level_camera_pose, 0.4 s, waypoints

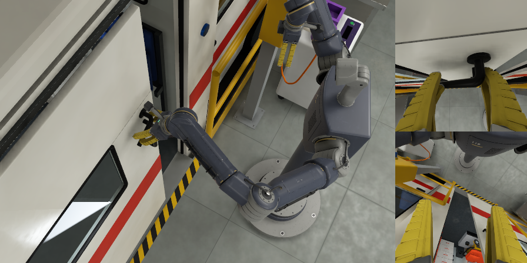R 361 1318 939, 0 100 0, -14 0 -99, 110. L -150 1446 673, -59 76 28, 46 4 88, 79. Camera 2810, 3 91 42, 100 -3 0
R590830485500600500486500401110 L463862418441576528546504588079

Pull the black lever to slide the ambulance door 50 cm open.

R590830484500600500486500401110 L450863397441575530545500589073
